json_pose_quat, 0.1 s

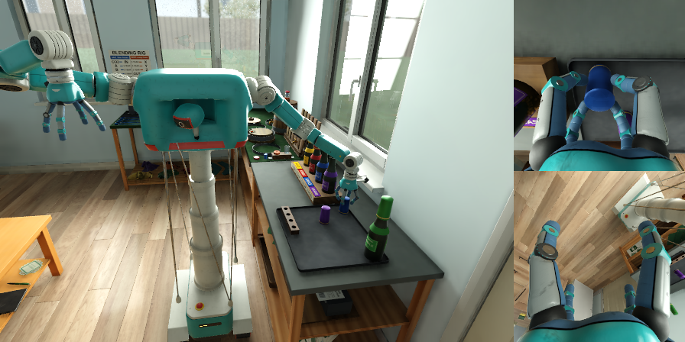R 367 -317 548, 0 0 -100, 0 100 0, 126, tips 0 -73 123, 72 0 123, 0 72 123, -72 0 123. L 112 689 73, -2 0 -100, 70 71 -1, 47, tips 0 30 123, 30 0 123, 0 -30 123, -30 0 123. Base. Camera 1194 75 793, -89 14 -44, 15 99 2
{"right": {"position": [0.367, -0.317, 0.548], "rotation": [0.001, 0.000, -1.000, 0.000], "gripper": 0.126, "thumb": [0.000, -0.073, 0.123], "index": [0.072, 0.000, 0.123], "middle": [0.000, 0.072, 0.123], "ring": [-0.072, 0.000, 0.123]}, "left": {"position": [0.112, 0.689, 0.073], "rotation": [0.007, -0.381, -0.925, 0.005], "gripper": 0.047, "thumb": [0.000, 0.030, 0.123], "index": [0.030, 0.000, 0.123], "middle": [0.000, -0.030, 0.123], "ring": [-0.030, 0.000, 0.123]}, "base": [0.000, 0.000, 0.000]}

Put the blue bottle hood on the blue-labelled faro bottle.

{"left": {"gripper": 0.034, "thumb": [0.000, 0.023, 0.123], "index": [0.023, 0.000, 0.123], "middle": [0.000, -0.023, 0.123], "ring": [-0.023, 0.000, 0.123]}}
